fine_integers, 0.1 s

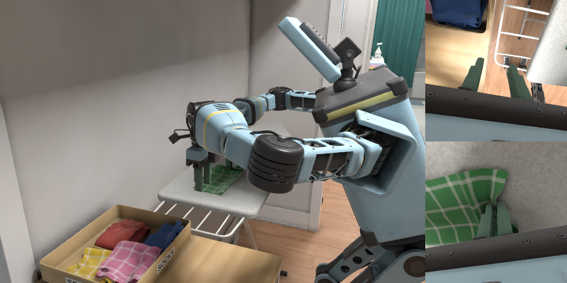R 516 -135 894, 0 7 -100, -11 -99 -7, 6. L 478 306 1028, 1 -1 -100, -15 -99 1, 41. Base. Camera 179 1154 1466, 29 -90 -33, -95 -30 -1
51641,-13506,89409,-30680,1723,58,632,47784,30559,102822,31221,-2372,245,4121,0,0,0

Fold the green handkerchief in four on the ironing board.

51700,-13053,89949,-30688,1731,192,134,47789,30579,102832,31219,-2371,248,4121,2,8,-2
